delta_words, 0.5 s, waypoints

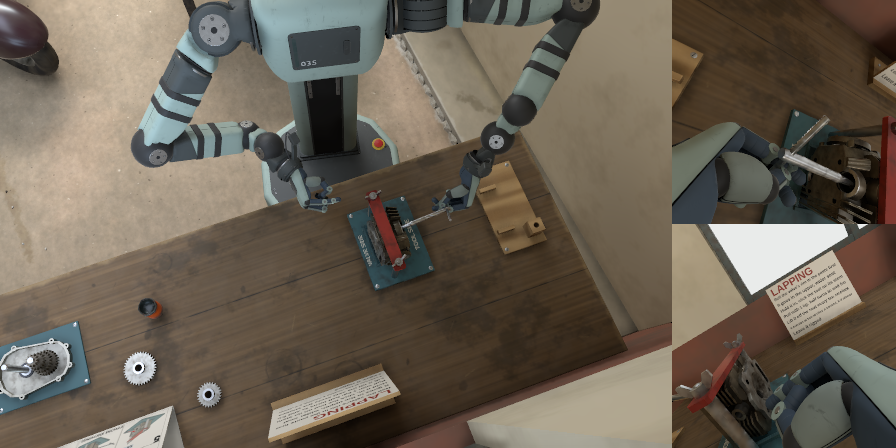R -26 1234 457, 97 17 -16, -16 1 -99, 0, tips 17 37 67, 15 40 104, 5 37 62, -8 34 55. L 196 1215 430, -91 29 -30, -41 -77 49, 0, tips 13 -51 97, 19 -37 103, 3 -27 96, -9 -37 46. Base. Camera 1335, -2 95 31, 100 2 0

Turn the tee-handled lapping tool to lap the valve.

R right 0t500500500i500499500m500500500r500500500 L right 2 up 14 near 4 tipaway 62 ccw 20 tipleft 21t506477481i495516490m499505496r500500500 B500500500
